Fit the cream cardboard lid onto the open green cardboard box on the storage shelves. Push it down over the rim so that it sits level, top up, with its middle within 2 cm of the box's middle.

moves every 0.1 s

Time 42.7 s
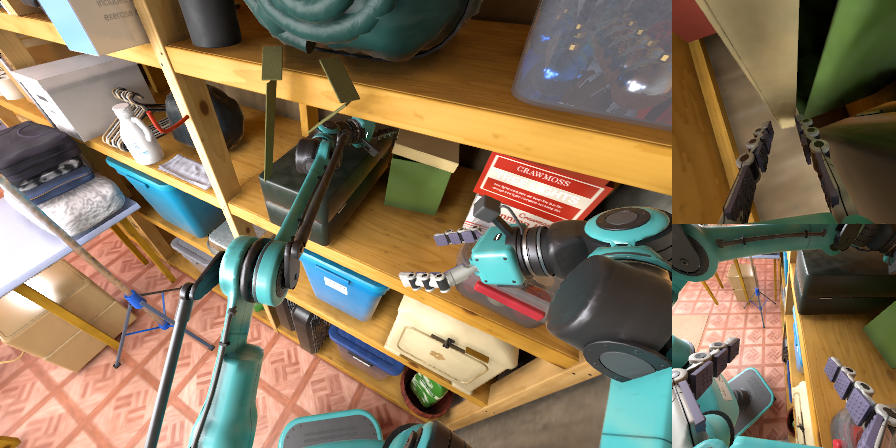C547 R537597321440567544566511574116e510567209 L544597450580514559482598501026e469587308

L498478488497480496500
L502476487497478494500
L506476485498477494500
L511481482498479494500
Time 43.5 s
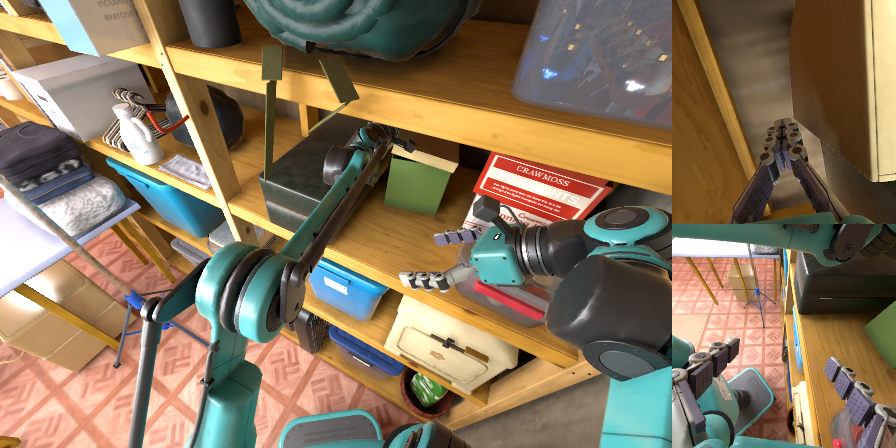C547 R537597321440567544566511574116e510567209 L552588441554512583493599491000e474571290

L536506480496498501500
L530506484495500502500
L522505488496500502500
L512503493
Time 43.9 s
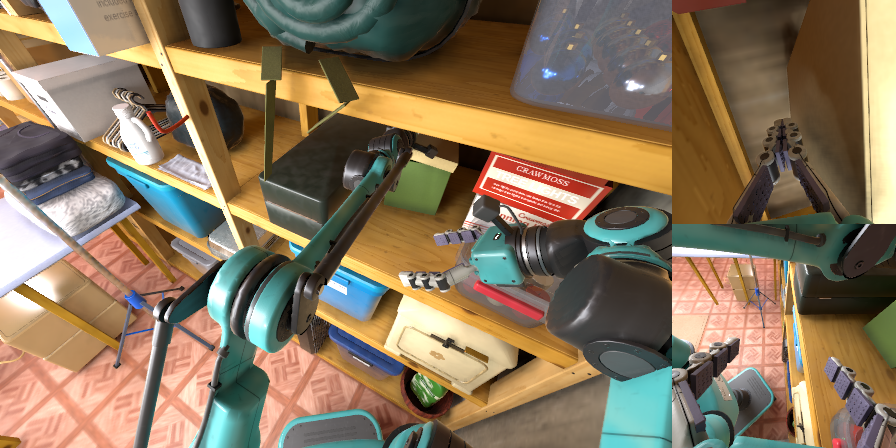C547 R537597321440567544566511574116e509567209 L562591436553516583491599487000e478571288

L505501496
hold
hold
hold
hold
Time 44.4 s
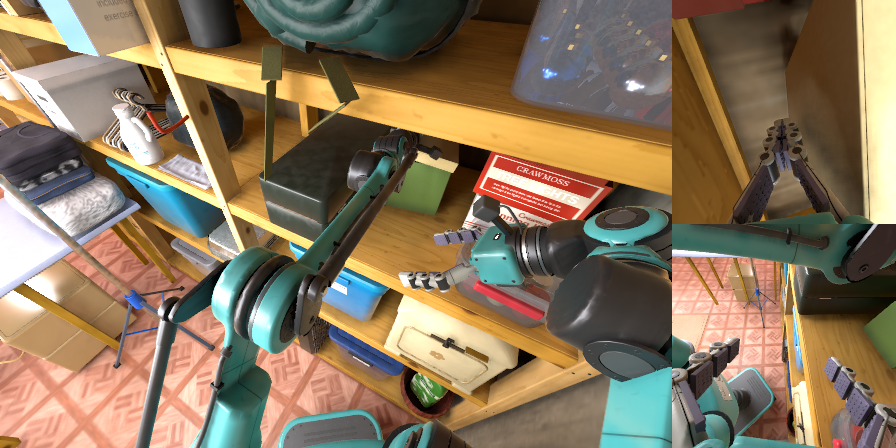C547 R537597321440567544566511574116e509567209 L564591435553517583491599485000e479571288

L499500498
L499502498
L499507498499500501500
L499510499498500501500
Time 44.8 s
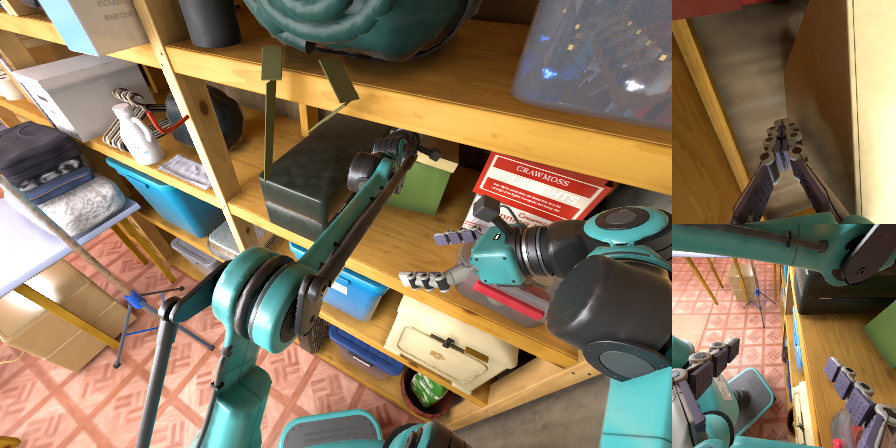C547 R537597321440567544566511574116e509567209 L564593435552518583490598485000e479571288

L500512499
L500513499498500501500
L500514499498500501500
L499514499
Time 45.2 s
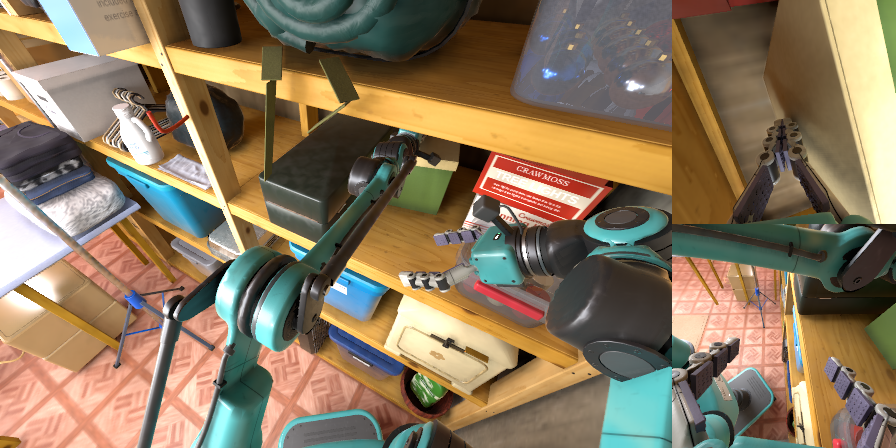C547 R537597321440567544566511574116e509567209 L564597435552520583489598483000e479572289

L499514499498500502500
L499513499
L500513499
L500514500
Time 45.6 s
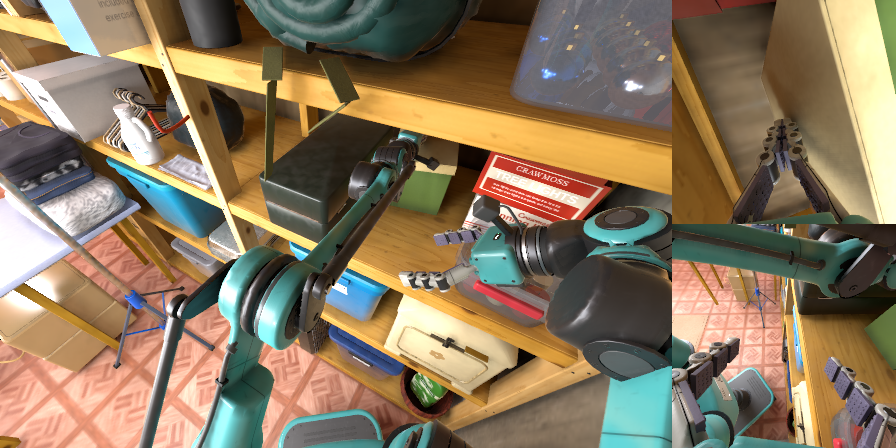C547 R537597321440567544566511574116e510567210 L564601435552521583489598482000e480573290

L499514500
L499514500
L498514499
L498514499
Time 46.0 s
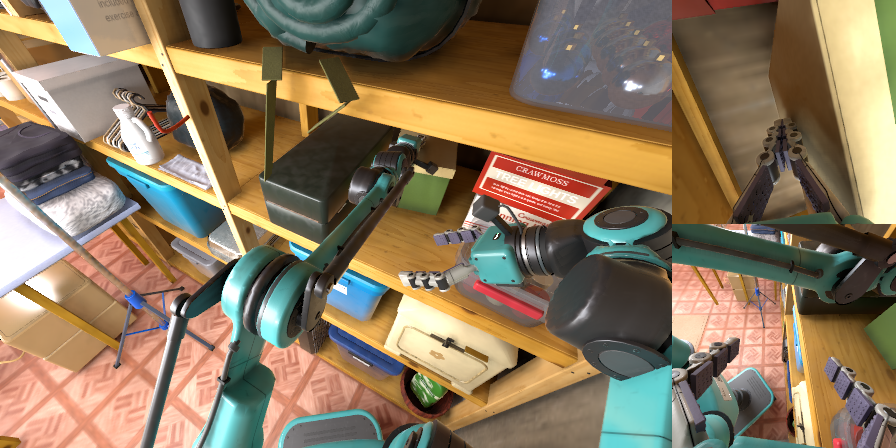C547 R537597321440567544566511574116e510567210 L564604436552521583489598482000e480574291

L498514499
L499514499
L499515500
L499515501498501501500
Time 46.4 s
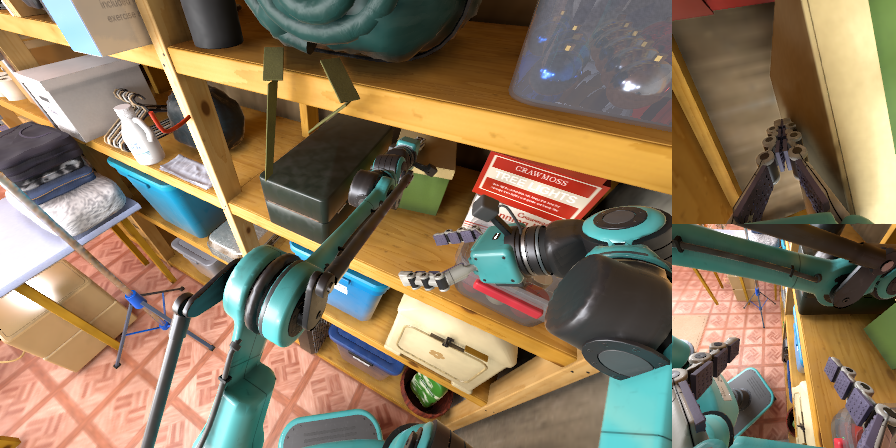C546 R537597322440567544566511574116e510567211 L564605436552520583489598483000e481574292

hold
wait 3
L500514501
hold
hold
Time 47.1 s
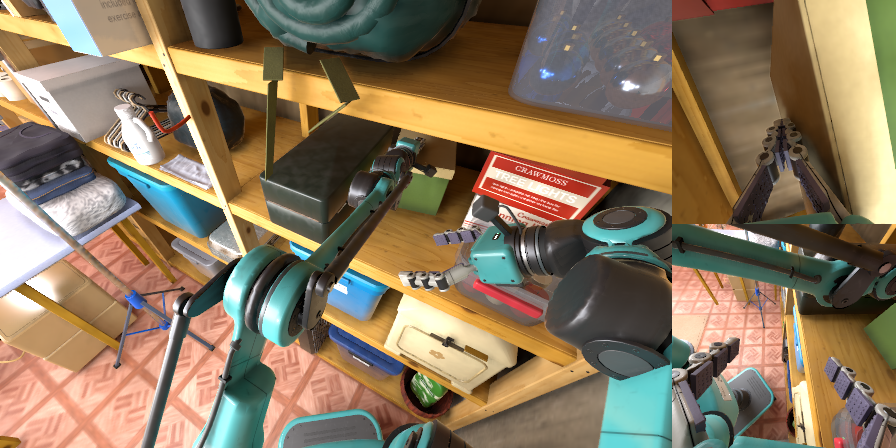C546 R537597322440567544566511574116e510567211 L564605436552519583490598484000e481574293

L500510501
L500505501
L499496500
L498487498
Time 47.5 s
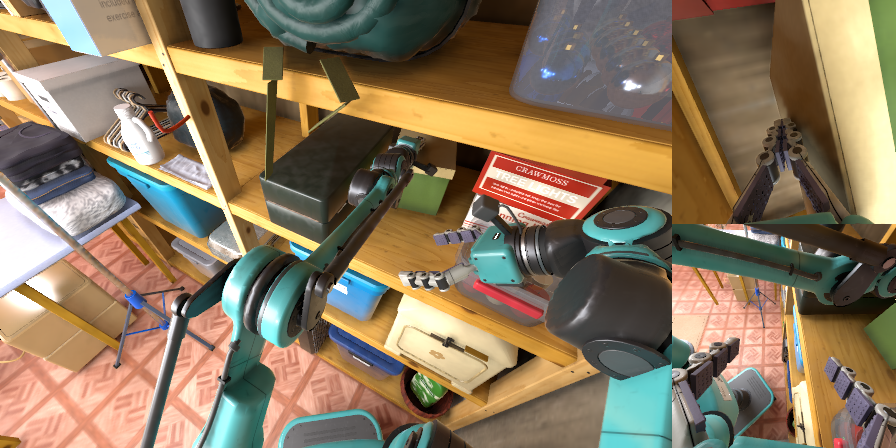C546 R537597321440567544566511574116e510567210 L564605436552521583489598482000e480574291

L493478491
L488472482500500500500
L480471468501499499500
L474474457502499499500
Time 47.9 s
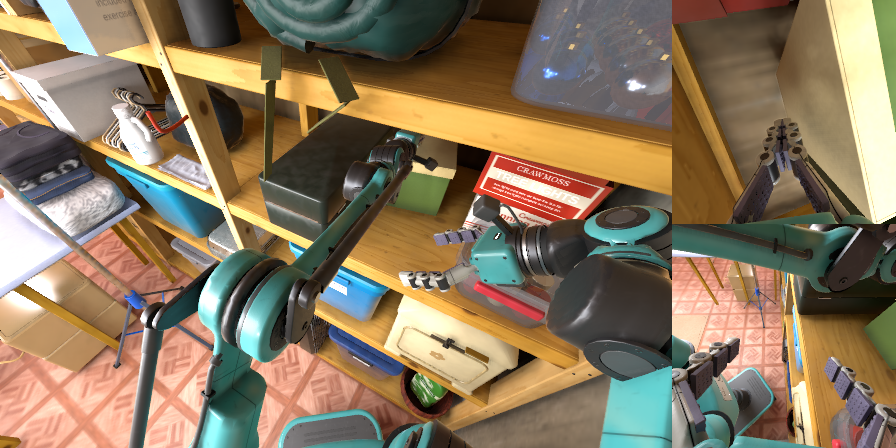C547 R537597321440567544566511574116e509567209 L560598429552522583488598481000e477569285

L470480451502499499500
L468485449503499499540
L467487448502499499540
L467488448502499499540
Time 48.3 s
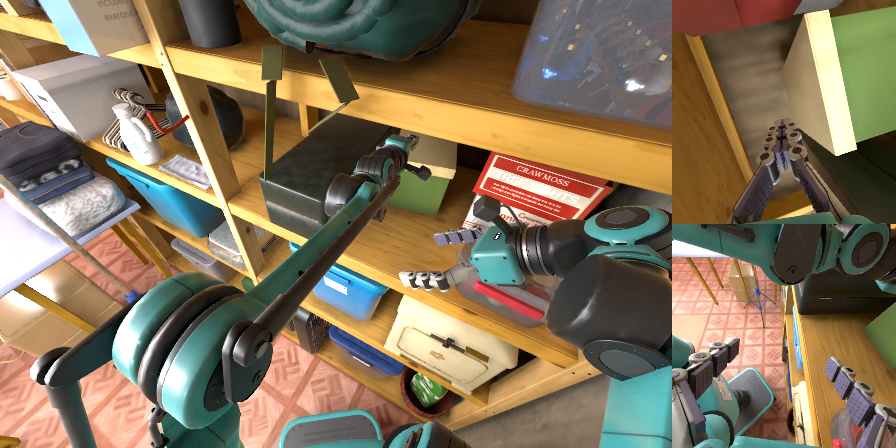C547 R537597321440567543566511574116e510567210 L551593414551519584490598484001e470559271

L469489452502499499540
L472490457502499499540
L478492467501499499540
L485494477501499499540
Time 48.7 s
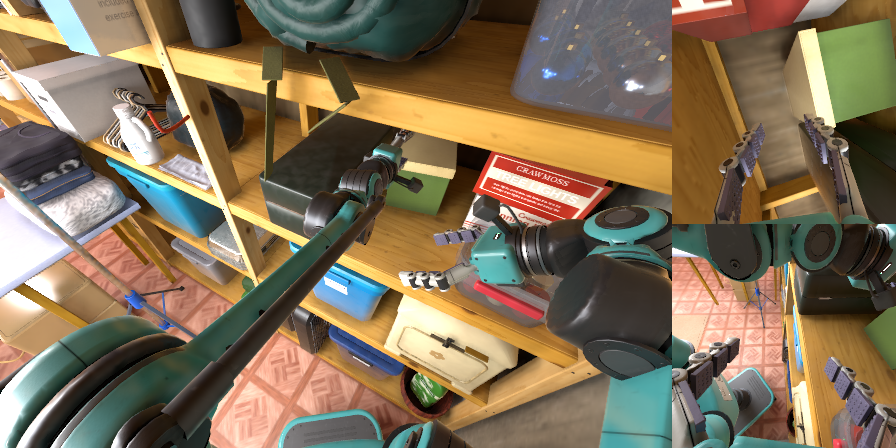C547 R537597321440567544566511574116e510567210 L543590402551517584491598485072e462554258

L491496487501499500540
L495497493501500500532
L498498496
L499498498500500500500
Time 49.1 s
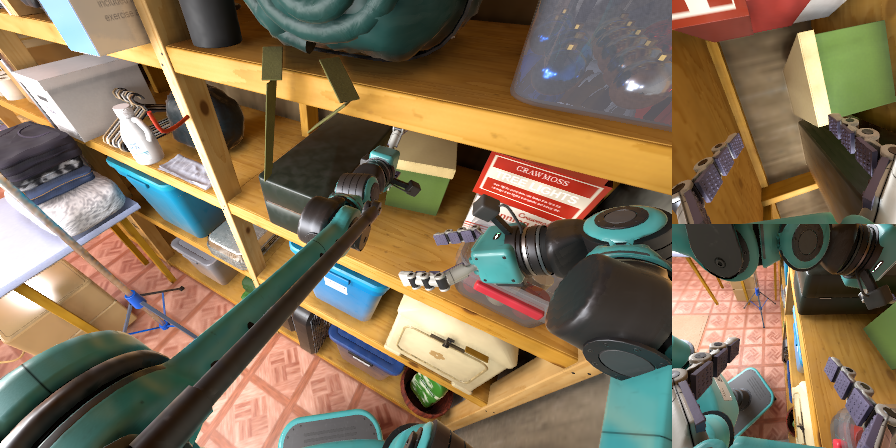C547 R537597321440567544566511574116e510567210 L541590400551517585491599486116e461553255

hold
hold
hold
hold
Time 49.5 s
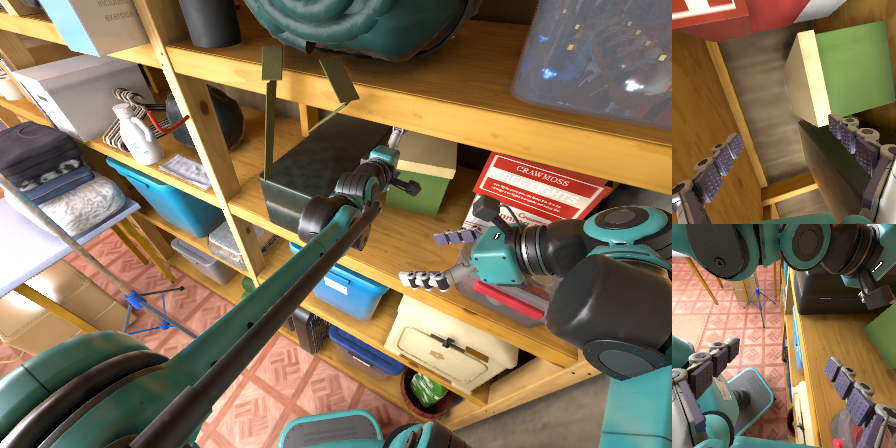C547 R537597321440567544566511574116e510567210 L541590400550517585491599486116e461553255

hold
hold
hold
hold
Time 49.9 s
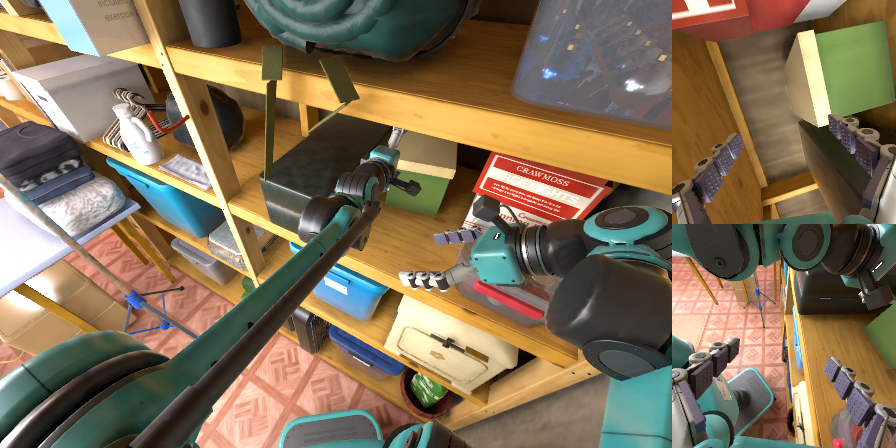C547 R537597321440567544566511574116e510567210 L541590400550517585491599486116e461553255

hold
hold
hold
hold
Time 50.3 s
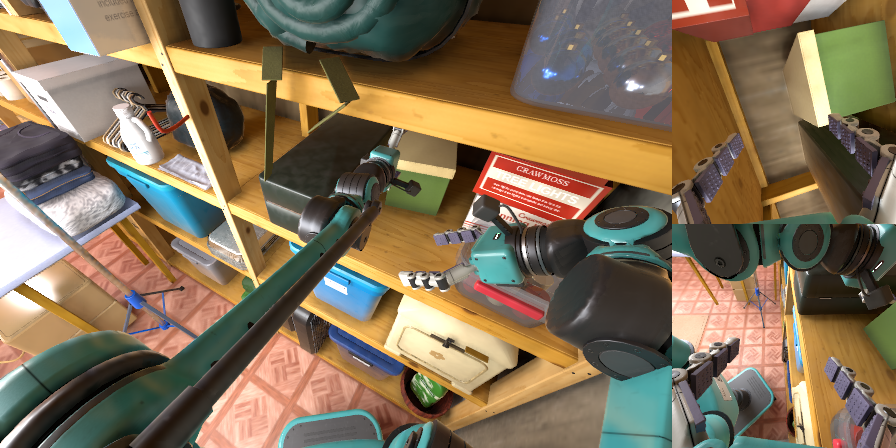C547 R537597321440567544566511574116e510567210 L541590400550517585491599486116e461553255

done
